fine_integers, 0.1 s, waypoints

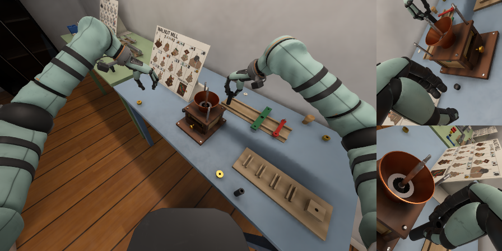R 571 -172 186, 0 -1 -100, 77 64 0, 10, tips 13 28 104, 18 50 105, 3 51 105. L 595 161 201, 0 0 -100, -17 98 0, 27, tips 13 -20 105, 17 -59 106, 3 -59 105. Base. Head 0 43. Camera 168 0 514, 60 0 -80, 0 -100 0
57108,-17243,18625,13262,28427,-68,974,1330,2843,10418,1778,5019,10516,324,5135,10512,59543,16130,20102,2728,-31272,-49,2662,1284,-1952,10461,1725,-5887,10573,322,-5861,10500,0,0,0,0,7494

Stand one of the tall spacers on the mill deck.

57989,-15549,21016,12381,28753,-51,0,1428,4238,9918,1687,4125,10120,333,4537,10213,59523,16114,20112,2729,-31270,-39,2673,1297,-2004,10376,1727,-5885,10575,320,-5861,10497,-5,-13,7,-47,7449
